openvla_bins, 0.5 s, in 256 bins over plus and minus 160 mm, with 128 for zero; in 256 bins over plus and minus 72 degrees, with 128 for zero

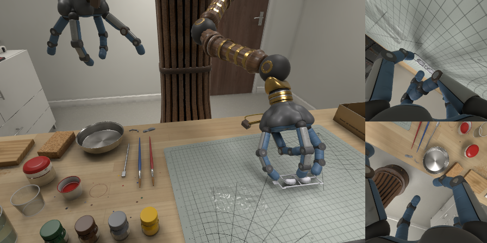R -259 -195 613, 3 85 52, -99 -5 13, 195, tips 0 -141 158, 37 0 179, 0 140 161, -37 0 179. L 291 126 530, 10 98 -19, -10 20 97, 0, tips 0 -34 122, 55 1 180, 0 -20 179, -55 1 180. Camera 434, -1 -84 -54

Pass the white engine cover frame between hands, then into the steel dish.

128 128 128 128 128 128 255 128 128 128 128 128 128 128 128 128 128 128 128 128 111 117 128 128 128 0 128 128 128 128 128 128 128 128 128 128 128 128
